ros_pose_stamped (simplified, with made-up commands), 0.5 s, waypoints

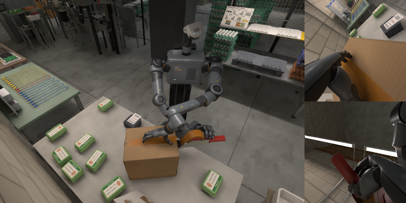R 597 148 281, 99 9 5, -7 24 97, 17, tips 18 30 123, 25 66 125, 6 61 124, -14 57 119. L 647 -182 286, 25 -6 -97, 15 99 -2, 96, tips 16 36 106, 32 -130 106, 6 -131 108, -21 -131 104. Base. Camera 1197 -137 1154, -73 -9 -68, -9 100 -4
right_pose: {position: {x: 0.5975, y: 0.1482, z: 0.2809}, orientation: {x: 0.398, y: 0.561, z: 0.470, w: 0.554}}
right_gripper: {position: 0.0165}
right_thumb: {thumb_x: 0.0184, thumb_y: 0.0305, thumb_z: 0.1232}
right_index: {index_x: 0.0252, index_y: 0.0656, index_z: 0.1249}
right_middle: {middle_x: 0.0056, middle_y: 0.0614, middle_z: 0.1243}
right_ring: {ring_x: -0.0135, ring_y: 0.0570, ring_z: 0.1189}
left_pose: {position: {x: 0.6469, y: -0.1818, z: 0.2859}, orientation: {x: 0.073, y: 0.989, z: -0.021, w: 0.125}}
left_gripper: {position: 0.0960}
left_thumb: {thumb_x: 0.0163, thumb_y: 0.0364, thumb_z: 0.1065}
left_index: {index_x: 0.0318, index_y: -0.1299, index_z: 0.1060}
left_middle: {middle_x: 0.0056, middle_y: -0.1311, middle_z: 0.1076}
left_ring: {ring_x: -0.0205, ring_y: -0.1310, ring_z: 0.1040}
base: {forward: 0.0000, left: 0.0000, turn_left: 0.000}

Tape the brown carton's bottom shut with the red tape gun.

right_pose: {position: {x: 0.6020, y: 0.1389, z: 0.3231}, orientation: {x: 0.403, y: 0.559, z: 0.468, w: 0.554}}
right_gripper: {position: 0.0012}
right_thumb: {thumb_x: 0.0108, thumb_y: 0.0555, thumb_z: 0.1132}
right_index: {index_x: 0.0240, index_y: 0.0486, index_z: 0.1193}
right_middle: {middle_x: 0.0056, middle_y: 0.0575, middle_z: 0.1231}
right_ring: {ring_x: -0.0135, ring_y: 0.0576, ring_z: 0.1197}
left_pose: {position: {x: 0.6491, y: -0.1804, z: 0.2802}, orientation: {x: 0.070, y: 0.990, z: -0.026, w: 0.123}}
left_thumb: {thumb_x: 0.0201, thumb_y: 0.0371, thumb_z: 0.1069}
left_index: {index_x: 0.0318, index_y: -0.1292, index_z: 0.1070}
left_middle: {middle_x: 0.0056, middle_y: -0.1307, middle_z: 0.1078}
left_ring: {ring_x: -0.0203, ring_y: -0.1312, ring_z: 0.1039}
